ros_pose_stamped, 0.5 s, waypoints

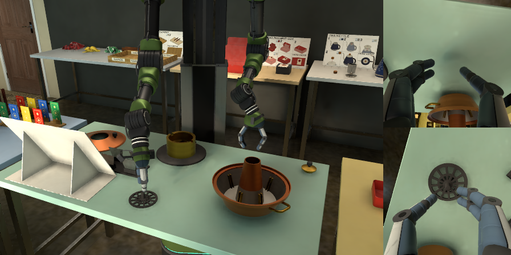R 624 -201 71, 0 0 -100, -96 -27 0, 38, tips 0 -28 145, 12 27 146, -12 27 146. L 307 222 79, 21 -7 -97, 34 94 0, 48, tips 0 33 146, 12 -32 146, -12 -32 147. Base. Camera 1636 39 736, -92 -6 -40, -6 100 -1
right_pose: {position: {x: 0.6240, y: -0.2007, z: 0.0713}, orientation: {x: 0.798, y: -0.602, z: -0.001, w: 0.001}}
right_gripper: {position: 0.0377}
right_thumb: {thumb_x: 0.0000, thumb_y: -0.0280, thumb_z: 0.1453}
right_index: {index_x: 0.0115, index_y: 0.0269, index_z: 0.1464}
right_middle: {middle_x: -0.0115, middle_y: 0.0269, middle_z: 0.1464}
left_pose: {position: {x: 0.3067, y: 0.2222, z: 0.0790}, orientation: {x: 0.174, y: 0.978, z: -0.018, w: 0.111}}
left_gripper: {position: 0.0481}
left_thumb: {thumb_x: 0.0000, thumb_y: 0.0332, thumb_z: 0.1460}
left_index: {index_x: 0.0115, index_y: -0.0318, index_z: 0.1462}
left_middle: {middle_x: -0.0115, middle_y: -0.0322, middle_z: 0.1469}
base: {forward: 0.0000, left: 0.0000, turn_left: 0.000}

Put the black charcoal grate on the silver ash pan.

right_pose: {position: {x: 0.6232, y: -0.2048, z: 0.0594}, orientation: {x: 0.798, y: -0.602, z: 0.000, w: -0.003}}
right_gripper: {position: 0.0294}
right_thumb: {thumb_x: 0.0000, thumb_y: -0.0230, thumb_z: 0.1453}
right_index: {index_x: 0.0115, index_y: 0.0229, index_z: 0.1463}
right_middle: {middle_x: -0.0115, middle_y: 0.0229, middle_z: 0.1464}
left_pose: {position: {x: 0.3066, y: 0.2222, z: 0.0790}, orientation: {x: 0.174, y: 0.978, z: -0.019, w: 0.111}}
left_gripper: {position: 0.0479}
left_thumb: {thumb_x: 0.0000, thumb_y: 0.0331, thumb_z: 0.1460}
left_index: {index_x: 0.0115, index_y: -0.0319, index_z: 0.1461}
left_middle: {middle_x: -0.0115, middle_y: -0.0322, middle_z: 0.1466}
